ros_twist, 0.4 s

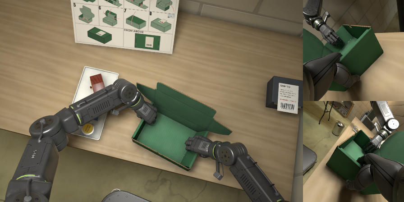R 438 -122 859, 0 0 -100, 11 99 0, 37, tips 13 18 104, 17 67 105, 3 68 105, -10 71 102, -23 65 91. L 487 98 836, 1 0 -100, 21 98 0, 3, tips 14 -28 103, 16 -44 105, 5 -43 105, -11 -42 102, -23 -41 91. Base. Camera 194 -38 2043, 30 12 -95, 37 -93 0

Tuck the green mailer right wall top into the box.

right_twist: {linear: {x: 0.000, y: 0.000, z: 0.000}, angular: {x: 0.00, y: 0.00, z: 0.00}}
right_gripper: {position: 0.023}
right_thumb: {thumb_x: 0.000, thumb_y: 0.017, thumb_z: -0.003}
right_index: {index_x: 0.000, index_y: -0.010, index_z: -0.001}
right_middle: {middle_x: 0.000, middle_y: -0.010, middle_z: -0.001}
right_ring: {ring_x: 0.000, ring_y: -0.007, ring_z: 0.000}
right_little: {little_x: 0.000, little_y: -0.007, little_z: 0.000}
left_twist: {linear: {x: 0.000, y: 0.000, z: 0.000}, angular: {x: 0.00, y: 0.00, z: 0.00}}
left_gripper: {position: 0.000}
left_thumb: {thumb_x: 0.000, thumb_y: 0.000, thumb_z: 0.000}
left_index: {index_x: 0.000, index_y: 0.000, index_z: 0.000}
left_middle: {middle_x: 0.000, middle_y: 0.000, middle_z: 0.000}
left_ring: {ring_x: 0.000, ring_y: 0.000, ring_z: 0.000}
left_little: {little_x: 0.000, little_y: 0.000, little_z: 0.000}
cmd_vel: {linear: {x: 0.000, y: 0.000}, angular: {z: 0.000}}
